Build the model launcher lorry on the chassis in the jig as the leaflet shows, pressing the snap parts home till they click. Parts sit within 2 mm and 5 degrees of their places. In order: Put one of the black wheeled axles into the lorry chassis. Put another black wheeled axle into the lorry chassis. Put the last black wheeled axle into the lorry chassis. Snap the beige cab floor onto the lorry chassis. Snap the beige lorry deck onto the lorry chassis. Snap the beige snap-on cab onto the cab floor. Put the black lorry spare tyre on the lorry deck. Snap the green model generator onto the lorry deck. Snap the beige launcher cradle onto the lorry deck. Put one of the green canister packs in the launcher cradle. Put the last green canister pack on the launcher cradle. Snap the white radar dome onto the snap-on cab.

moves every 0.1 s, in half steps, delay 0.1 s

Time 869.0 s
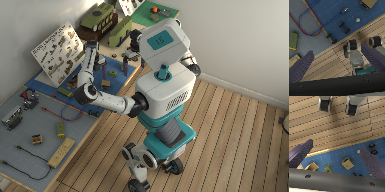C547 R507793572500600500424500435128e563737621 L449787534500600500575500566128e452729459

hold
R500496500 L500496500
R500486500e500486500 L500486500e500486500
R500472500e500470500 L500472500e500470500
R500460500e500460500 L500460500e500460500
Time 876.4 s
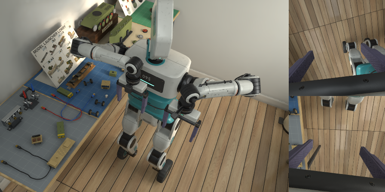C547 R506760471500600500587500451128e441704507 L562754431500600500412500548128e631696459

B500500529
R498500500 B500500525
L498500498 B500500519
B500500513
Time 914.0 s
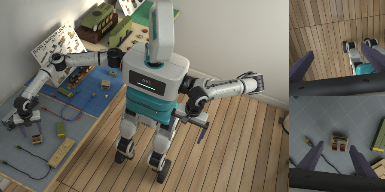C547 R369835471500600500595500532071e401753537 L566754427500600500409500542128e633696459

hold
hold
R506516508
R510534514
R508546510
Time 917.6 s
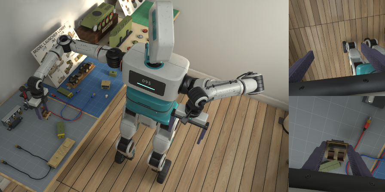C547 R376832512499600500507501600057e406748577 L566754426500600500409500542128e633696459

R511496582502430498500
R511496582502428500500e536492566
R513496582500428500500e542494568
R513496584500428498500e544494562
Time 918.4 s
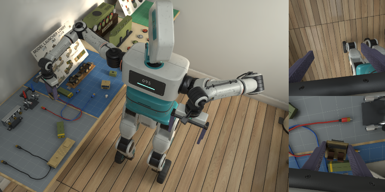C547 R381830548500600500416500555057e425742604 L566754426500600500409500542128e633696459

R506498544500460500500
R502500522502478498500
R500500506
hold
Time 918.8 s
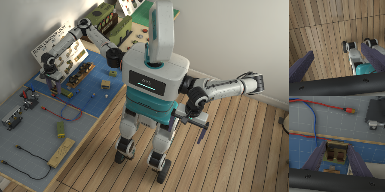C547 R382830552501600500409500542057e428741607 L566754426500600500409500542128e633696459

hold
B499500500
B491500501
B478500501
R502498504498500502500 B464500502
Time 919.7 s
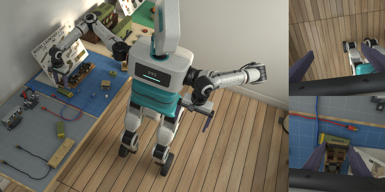C547 R392830573500600500409500541057e439741631 L577754449500600500409500541128e645696485

B453500503
B464500502
B478500501
B492500501
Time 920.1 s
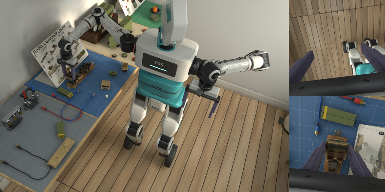C547 R400830590500600499409500541057e446741645 L586754468500600500408500540128e652696501

hold
hold
hold
hold
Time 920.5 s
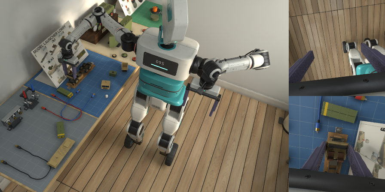C547 R399830589500600500409500540057e446741645 L586754467500600500408500540128e652696501

hold
hold
R502508508500502500500
R504516514
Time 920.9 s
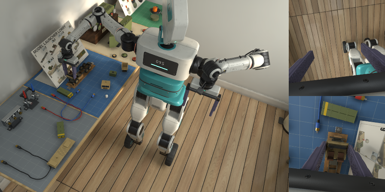C547 R400831590500600500409500541057e446741645 L586754467500600500408500540128e652696501

R502524512
R502530504
R500526500
R500518500
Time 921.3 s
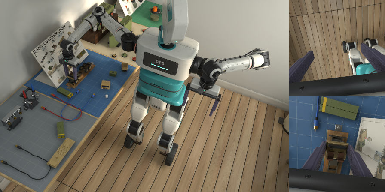C547 R400837592500600500409500541057e445741645 L586754467500600500408500540128e652696501

R500516500
R500514500
R500510502
hold
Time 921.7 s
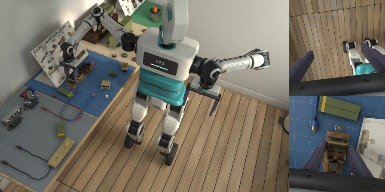C547 R400839592500600500409500541057e444741644 L586754467500600500408500540128e652696501

R500502500
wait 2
R500508500
R500516500
R500522500
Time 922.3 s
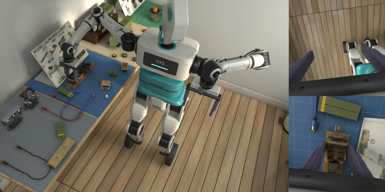C547 R400840592500600500409500541057e444741644 L587754467500600500408500540128e652696501

R500528500
R500528500
R500530500
hold
R500528502
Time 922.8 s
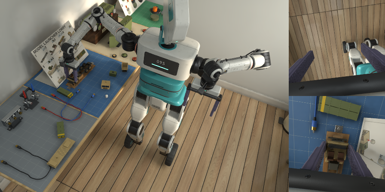C547 R400840592499600500409499542057e444741644 L587754467500600500408500540128e652696501

R500520502e500508500
R500512502
R500508500
R500504500
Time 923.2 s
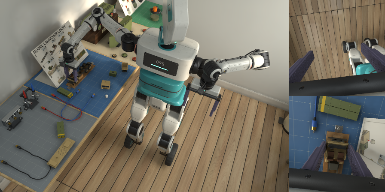C547 R400840592499600499409500541057e445742644 L586754467500600500408500540128e652697502

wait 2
R500500500
R500498500
R500496500
R500494502
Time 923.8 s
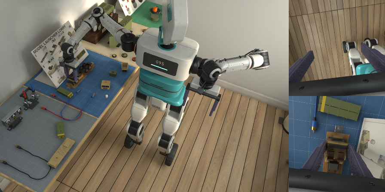C547 R400840591500600499409500541057e445741644 L586754467500600500408500540128e652697502

hold
R500498500
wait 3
R500502500
R500506500500500500510
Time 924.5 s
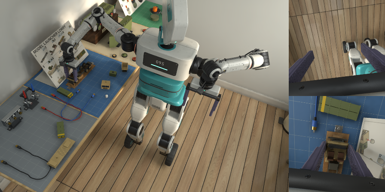C547 R400839592500600499409500541057e445741644 L586754467500600500408500540128e652697502

hold
hold
hold
R500498500
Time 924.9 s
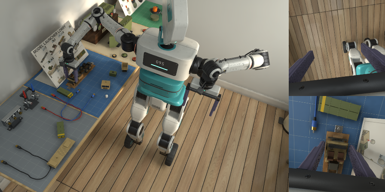C547 R400840592500600499409500541067e445741644 L586754467500600500408500540128e652697502

R500480500
R502458500500500500504
R504448492e508498506
R506452476e498502498
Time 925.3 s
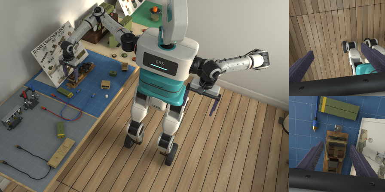C547 R400832591499600499409500541071e447740646 L586754467500600500408500540128e652697502

R508468448e480506484
R513484422
R515498408
R517508402
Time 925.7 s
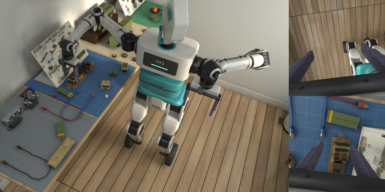C547 R403828575500600499409500541071e439742639 L586754467500600500408500540128e652696502

R517510398500498500500
R519510398
R519510398
R517510400
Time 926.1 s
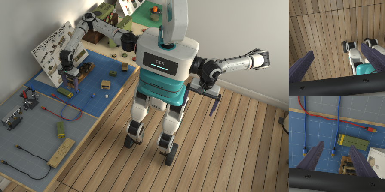C547 R407829555500600500409500541071e427745623 L586754467500600500408500540128e652696502

R517508400500498500500
R517508398
R517510398
R517510400e479514408
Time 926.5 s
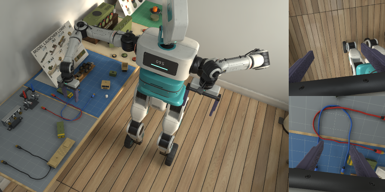C547 R411832530500600500408500540071e420750603 L586754467500600500408500540128e652696502

R517510400e485506404
R517508398e493512406
R519510398498498500500e499514404
R519512400e507514402
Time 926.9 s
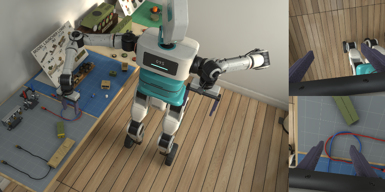C547 R415834507500600500408500539071e418753581 L586754467500600500408500540128e652697502

R517508398
R517510398
R517510400
R517508406
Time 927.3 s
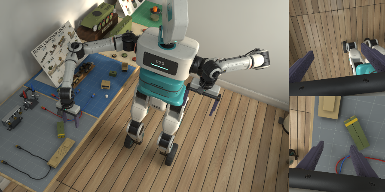C547 R419836485501600500408500539071e423756558 L586754467500600500408500540128e652696501

R513508424498498502500
R508506446
R502502472
R500500492
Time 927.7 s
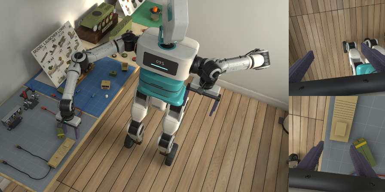C547 R422837473500600500408500539071e430758546 L586754467500600500408500540128e652696501

hold
R500500502500500500500
hold
B502500500
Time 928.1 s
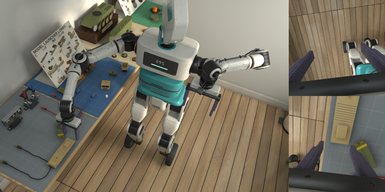C547 R422837472500600500408500539071e429758546 L586754467500600500408500540128e652696501

B509500499
B523500498
B538500497
B549500497
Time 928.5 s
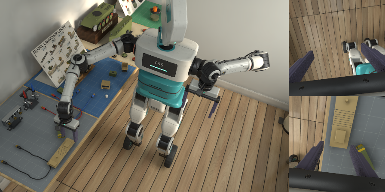C547 R418837465500600499408500539071e425758538 L582754459500600500408500540128e648696492

B553500497
B551500497
B542500497
B529500497
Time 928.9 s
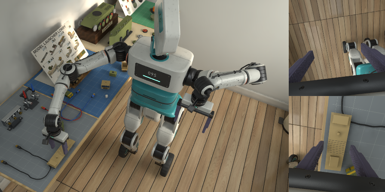C547 R407838445500600500408500540071e416758519 L572754437500600500409500541128e639696471

B513500499
hold
hold
hold
